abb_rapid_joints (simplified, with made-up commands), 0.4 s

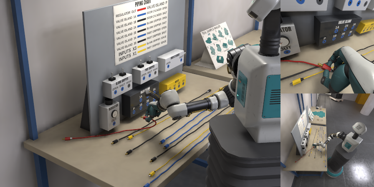R joints -21 40 114 -9 -78 121, 353 -491 78, 45 -4 -89, -2 -100 3, 2, tips 19 35 105, 18 58 108, 7 45 62, -10 43 56, -23 42 51. Torso joints 414. Base. Camera 524 1186 963, -8 -91 -40, -100 9 -1
MoveAbsJ [-21.4,40.4,113.5,-8.7,-78.0,121.4], v10, fine, tool0;
g_MoveTo 1.7;
Set_thumb [19.3,34.7,105.3];
Set_index [18.4,57.5,107.6];
Set_middle [6.5,45.3,62.1];
Set_ring [-10.1,42.9,55.8];
Set_little [-22.5,42.2,50.9];
Set_torso [413.7];
Set_base [0.0,0.0,0.0];

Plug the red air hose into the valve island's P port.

MoveAbsJ [-13.7,38.7,106.4,-8.4,-89.8,130.4], v150, fine, tool0;
g_MoveTo 0.0;
Set_thumb [20.9,45.3,99.8];
Set_index [20.4,47.5,101.6];
Set_middle [6.5,45.2,61.4];
Set_ring [-10.2,42.9,55.8];
Set_little [-21.6,41.3,50.6];
Set_base [0.0,0.1,0.0];
